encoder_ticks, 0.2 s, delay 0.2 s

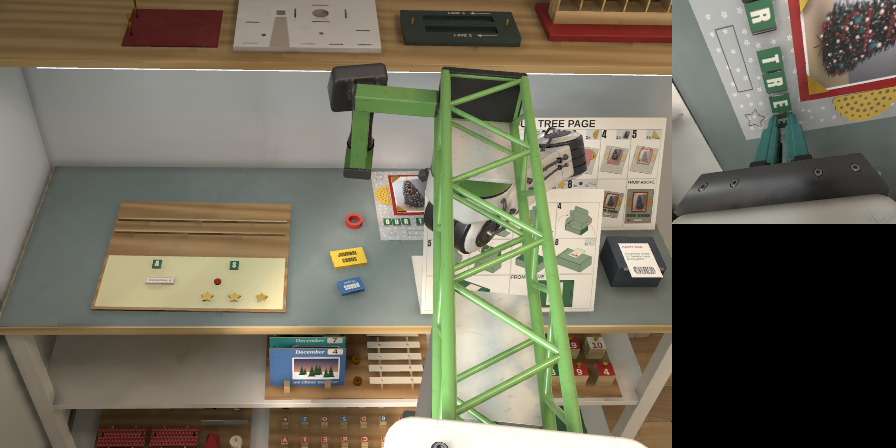R joints 43 81 -121 73 -89 58 -66, 837 -48 822, -1 0 -100, 99 16 -1, 12. Torso joints 496. Base. Camera -689 161 2225, 72 5 -69, 10 -99 3
2532,2974,667,2881,1032,2706,1296,12,496,0,0,2048

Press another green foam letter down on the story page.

2528,2964,664,2869,1030,2702,1290,12,496,0,0,2048
